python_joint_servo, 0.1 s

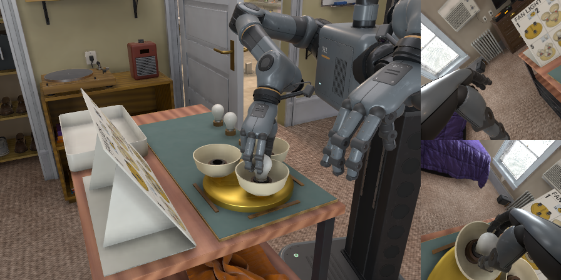R joints 108 15 -90 99 67 -50 69, 424 286 123, 1 0 -100, 61 79 0, 52, tips 17 12 124, 27 81 125, 6 81 124, -13 40 64. L joints -23 67 64 121 75 -101 21, 351 571 277, 0 0 -100, -94 -35 0, 96, tips 17 13 122, 29 -106 123, 6 -107 125, -18 -107 121. Torso joints 574. Camera 630 1012 518, -11 -90 -41, -99 13 -3
right.servo_j([1.886, 0.261, -1.576, 1.733, 1.173, -0.868, 1.199])
right.gripper.move(0.052)
right.move_thumb(0.017, 0.012, 0.124)
right.move_index(0.027, 0.081, 0.125)
right.move_middle(0.006, 0.081, 0.124)
right.move_ring(-0.013, 0.040, 0.064)
left.servo_j([-0.398, 1.169, 1.121, 2.107, 1.301, -1.766, 0.361])
left.gripper.move(0.096)
left.move_thumb(0.017, 0.013, 0.122)
left.move_index(0.029, -0.106, 0.123)
left.move_middle(0.006, -0.107, 0.125)
left.move_ring(-0.018, -0.107, 0.121)
torso.move(0.574)

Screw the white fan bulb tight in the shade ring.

right.servo_j([1.862, 0.296, -1.553, 1.680, 1.448, -0.680, 0.625])
right.gripper.move(0.053)
right.move_index(0.026, 0.081, 0.125)
right.move_middle(0.006, 0.080, 0.124)
right.move_ring(-0.013, 0.040, 0.066)
left.servo_j([-0.399, 1.168, 1.121, 2.107, 1.300, -1.765, 0.360])
